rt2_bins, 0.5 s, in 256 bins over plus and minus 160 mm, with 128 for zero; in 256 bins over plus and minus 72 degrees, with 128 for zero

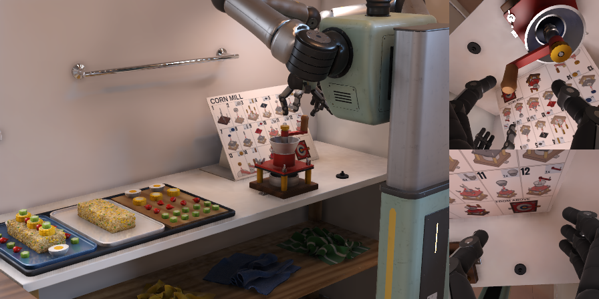R 577 -298 215, 25 0 -97, 0 -100 0, 91, tips 0 -55 145, 23 54 147, 0 54 147, -23 54 147. L 404 -77 252, 21 -14 -97, 63 77 3, 69, tips 0 44 145, 23 -102 129, 0 -43 147, -23 -102 129. Base. Camera -1203 1620 748, 73 -63 -26, -65 -76 0

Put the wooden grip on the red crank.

0 128 129 128 128 128 128 69 128 128 128 128 128 128 128 128 128 128 128 128 114 181 152 128 128 128 114 128 128 128 128 128 128 128 128 128 128 128 128 128 128 128
